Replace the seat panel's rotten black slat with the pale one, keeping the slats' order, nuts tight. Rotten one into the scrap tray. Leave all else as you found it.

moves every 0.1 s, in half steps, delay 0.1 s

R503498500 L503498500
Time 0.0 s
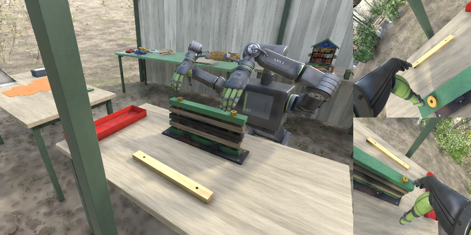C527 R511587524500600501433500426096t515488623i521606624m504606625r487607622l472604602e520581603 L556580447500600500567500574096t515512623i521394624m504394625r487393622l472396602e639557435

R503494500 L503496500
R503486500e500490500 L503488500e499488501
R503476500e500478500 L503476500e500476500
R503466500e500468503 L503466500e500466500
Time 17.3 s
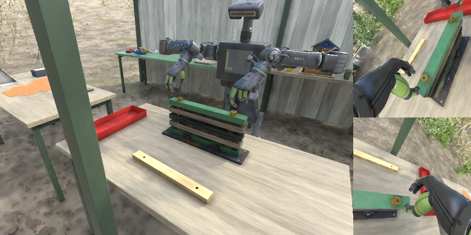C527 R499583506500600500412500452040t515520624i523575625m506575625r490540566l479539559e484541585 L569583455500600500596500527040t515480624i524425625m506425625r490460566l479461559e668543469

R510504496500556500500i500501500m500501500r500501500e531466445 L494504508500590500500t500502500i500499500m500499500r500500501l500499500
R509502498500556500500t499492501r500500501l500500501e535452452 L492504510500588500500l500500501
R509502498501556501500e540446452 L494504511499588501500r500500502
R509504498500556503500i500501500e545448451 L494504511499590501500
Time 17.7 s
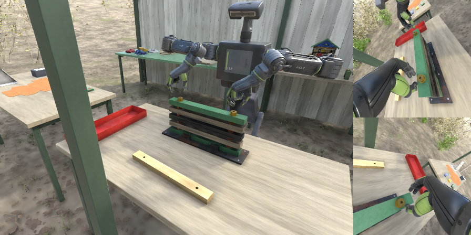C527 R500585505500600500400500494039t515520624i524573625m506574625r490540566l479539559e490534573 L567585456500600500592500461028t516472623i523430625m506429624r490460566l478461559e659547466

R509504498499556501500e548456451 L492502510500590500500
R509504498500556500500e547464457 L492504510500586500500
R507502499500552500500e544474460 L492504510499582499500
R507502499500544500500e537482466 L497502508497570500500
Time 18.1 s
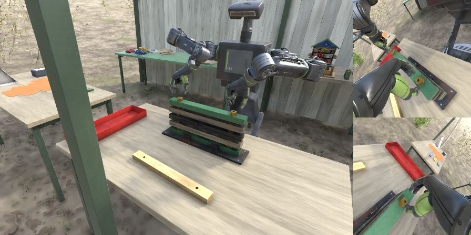C527 R502586503500600501407500536040t515520624i524574625m506574625r490540567l479539560e500524563 L566586458500600501548501413040t515481624i523426625m506426625r490460566l478461559e641549466

R506502500500534500500e530490473 L498500507499554501500
R503500500500522500500 L500500506500536500500
R503498500500514500500 L498500504499522499500
L498498504499510499500
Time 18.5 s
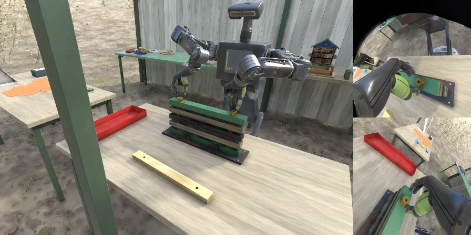C527 R503587503500600500420500560040t515520624i524574625m506574625r490540567l479539560e506521558 L565587459499600501508501400040t515481624i523426625m506426625r490460566l478461559e628548468

hold
hold
hold
L501498501
hold
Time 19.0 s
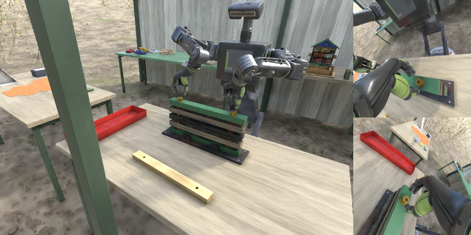C527 R503587502500600501422500562040t515520624i524574625m506574625r490540567l479539560e506522557 L565587459500600501504501400040t515481624i523426625m506426625r490460566l478461559e626548468

hold
hold
R501506504 L501508504
R504516507 L503520503
R503524506t500508499i500496500m500497500r500500499l500500499 L501528501t500492499i500504499m500503499r500500499
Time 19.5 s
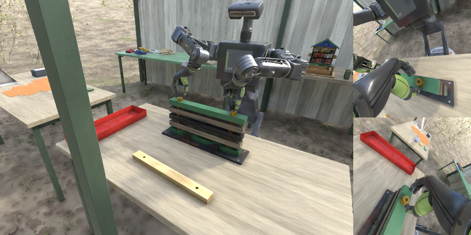C527 R503588503500600500421500562040t515520624i524574625m506574625r490540567l479539560e506522557 L565587459500600500504500400040t515481624i523426625m506426625r490460566l478461559e627548468

R503528503t500501500i500500501m500501500 L500530503t500499500i501500500m500500501r500500499
R503526503t501512498i500495499m500495499r500500498 L501526504t501488498i500506499m500506499r500500498l501500499
R503520503t500502501i500496500m500496501r500501500 L503520503t500499501i500502501m500503501r500500501l501500500
R501510504t500502501i500495500m500490501r500500501l500500501 L501510501m500502500r500500501
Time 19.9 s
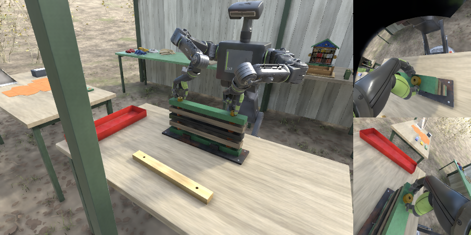C527 R504594503500600501421500562034t515524624i524573626m506573625r490540566l479539559e505525557 L565594459500600501504501400033t515476623i524428625m506427625r490460565l479461559e627552468

Rt499495501i500497501m500497501r500500501 Lt501484496i499508498m500509497r500500499l500500499
R500498503i500495500m500495500 Lt499498500i500504500m500504500r500500501l500500501
Rt500508498i500496499m500496498l500500499 Lt499499501i500504501m500503501r500500501
Rt503530490i498487495m500486494r500500497l500500498 Lt501487497i499506499m500506499r500499500l501500500
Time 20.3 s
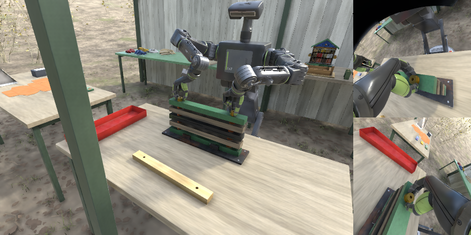C527 R504595503500600501421500562028t515524624i524567626m506566626r490540566l478539560e505526556 L565596459500600500504500400022t516470623i523433625m506433624r490460565l479461559e627553468

Rt506547477i497479491m499479488l501500497 L501498504t504465484i498517494m499515493r500500497l500500497
Rt508550470i496475489m499474486r500500497 Lt507453472i497524489m499522488l501500497
R500496503500498500500t508548472r500500497l501501497 Lt506459477i497521491m499520489r500500497l501500497
R500496503500486500500t511544475m500475487r500500497 L501496504500488500500t507460479i497522492m500521490r500500497l501499497
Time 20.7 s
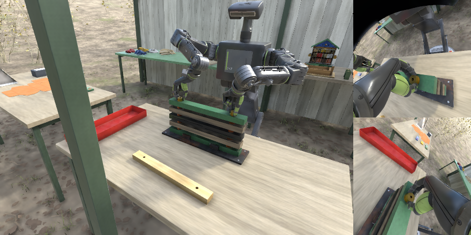C527 R504595503500600501421500562017t511532623i521564624m505563624r490540563l479539557e505526556 L565596459500600500504500400018t514468623i524435625m505435625r490460564l479461557e627553468

R500496503497470500500t509541478i505477491m502480489r500500497l500500498e495486513 L503496506500468500500t506464482i497521492m501519491r500500497
R499496501497436500500t506536483i506480493m502483491r500500497l500500498 L503498506497434500500t506469486i498517494m502516493r500500497l500500498e567506487
R496496498497404500500t502529488i505483495m501486493l500500498 L501498504497404500500t507474490i497513496m502512495r500500497l500500498
R494498497497390500500t500523491i502487496m500489494r500501497l500501498 L503498503500388500500t508482494i497508498m501509497l500500498e612498492
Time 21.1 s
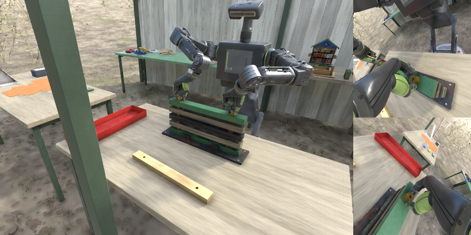C527 R504595504500600501408500539017t516531623i521565625m506562625r490540560l479540554e503523560 L565596459500600500529500404017t511468623i525436625m505435625r490460560l479460554e635554466

R496498496499386499500t500517495i500492498m500491496l500501498e453490579 L503498503500384500500t509487497i497505499m500506498r500499497l500499498
R499498499499392499500t503512497i499495499m500494497l500501498 L501498504500392500500t508491498i498504499m500504499
R500498500499404499500t504509498i499497499m500495498r499501499 L501498504501406501500t507492498i498504499l500499499e569474510
R500498500499410499500t504507499i499498500m500496499l500501499e463514575 L501500504501412501500r499499499l500499499
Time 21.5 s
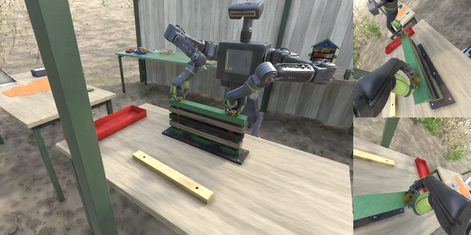C527 R504595504499600501408500460018t512530624i524564625m506562625r490541557l478541552e493521577 L565596459501600499590499456019t513469624i524435625m506435625r490459557l479459552e657552466

R500498500499418499500t504510498i499496499m500495498r499502499 L501500504501416501500t504488496i499506498m500504498
R501498501499422499500t504514496i499494498m499494497e476516560 L500498506500420500500t504482494i499510497m500507497r500498499
R501500501500424497500t502511497i500495499m500495498e485510549 L500498506500424500500t504476491i499512496m500509496
R501498501500430497500 L500498506499430501500t505472489i498515495m500512495
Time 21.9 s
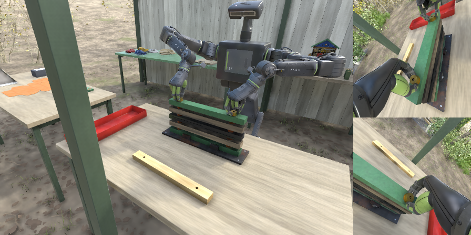C527 R503595504499600500451500413019t515529624i523564625m506562625r490542556l478542551e486524592 L565596459501600500598499519019t515470624i523435625m506436625r490458556l478458551e665545468

R503498503500432500500t502514496i499493498m500494497 L500498506499432501500t506471488m500513495e476480497
R504500502500432500500t502515496m500493497 L498498504500432500500t506471488
R506500503500432497500t502516495i499492497m500492496e480560510 L498498504500432500500
R504498504500432497500t503518494i499491497m500491496e480572505 L498498504500432500500t506473490i498513496m499512495
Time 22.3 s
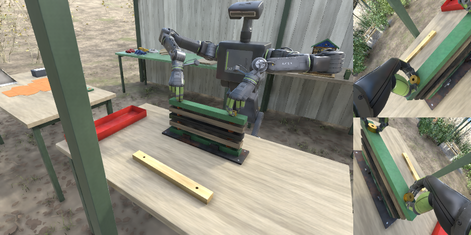C527 R503595503499600500501500400019t515530624i524565625m506562625r490543556l478542551e484527598 L565596459500600500576500565018t514469624i524436625m506436625r490457556l478458551e661541467

R505498506500430497500t504520493i499490497m500490495 L497498503500430500500t506475491i498512496m499511495
R505498506501424499500t503521493i498489497m499488495 L497498503500426500500t506478492i498510497m499509496
R505498506501416499500 L499498501500418500500t506480494i498509498m500508497e415488502
R505498506500410497500i498488497 L499498501499412499500t506483495i499508498m500506498
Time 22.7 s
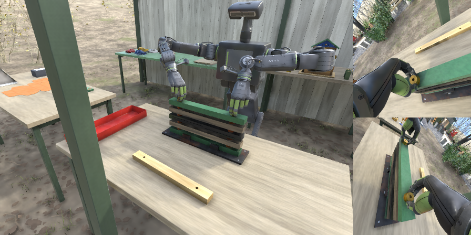C527 R503595503499600499551500414018t515531623i524565625m506563625r490543556l478542551e481540596 L565596460500600500533500594019t514469624i524436625m506436625r490457556l478458551e649539466

R505498506501398499500t504520493i498488496 L499498501499400499500e403486513
R505498506501388499500t504518494 L497498503500390500500t505484495i499507498m500505498e394454529
R504498507501386499500 L497498500500386500500e395430545
R505498509501388499500t504517495i499489497m501490496 L499498499499388499500t506483495e404442549
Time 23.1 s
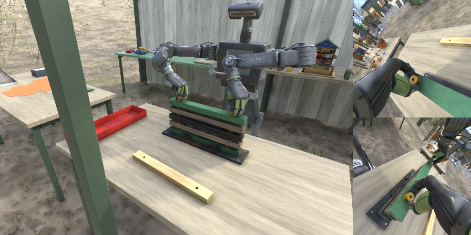C527 R503595502500600499596500470018t514531624i523565625m505563625r490543556l478542551e484547580 L565596460500600501461500592019t514470624i524435625m505436625r490457556l478458551e630533470

R504498510503414500500 L499496499499414499500t506480493i499509497m500507497e430468539
R502498509504448502500t503514496i499492498m500492497 L499496499499448501500t505483495i499508498m500506498
R501498510504476502500t502506499i499498500m500497499 L500496500499476501500t502494498i500503499m500503499
R501498510504490502500t501500500i500502500m499501500 Lt500501500i500499500m500499500
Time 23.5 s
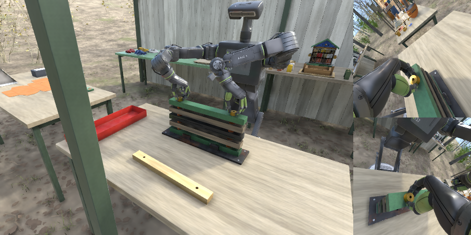C527 R503595502501600498595500531018t514530624i524564625m506562625r490543556l478542551e493547564 L565596460500600501415500552019t514469624i524435625m505436625r490457556l478458551e615525477

Rt500498500i500504500m500504500 Lt500503500i500497500m500497500
Rt501496500i500506500m499506500 Lt501505500i500495500m500495500
Rt501493500i500506500m500510500r500498503l500499501 Lt501508500i500493500m500492500r500502503l501502502
Rt502493500m501507500r500498506l501498505 L503498500i500496500m501495500r500502506l500502505
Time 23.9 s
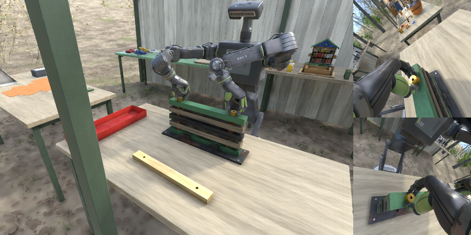C527 R503595503501600499593500535025t513527624i523568625m505566625r490543556l478542551e494547563 L564595460500600500413500549025t514473624i524432625m505433625r490457556l478458551e615525477

Rt501496500r500500505l500498504 L503498500500498500500t501504500r500501504l500501504
Rr500500503l501498506 Lr500501503l500501503
Rr500500502 Lr500500502l500500502
Rr500500502l501500504
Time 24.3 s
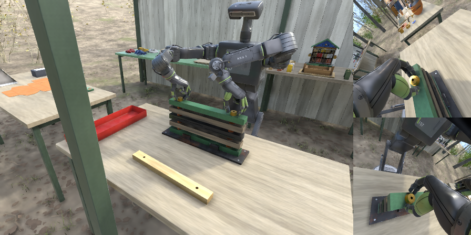C527 R503595503500600500593500535037t515521624i523572625m506573625r490541561l478540556e494547563 L564595459500600500412500548036t515479624i524428625m506428625r490459561l478460555e615526477

R501498501500502500500r500500502l500500502 L501498501500502500500r500500502l500500502
R501498501500512500500r500500502 L503498503500514500500r500500502
R503498503500528500500 L503498503499530501500l501500502
R503498503500562503500r500500501e466496552 L503498500499560501500r499500502e530480494
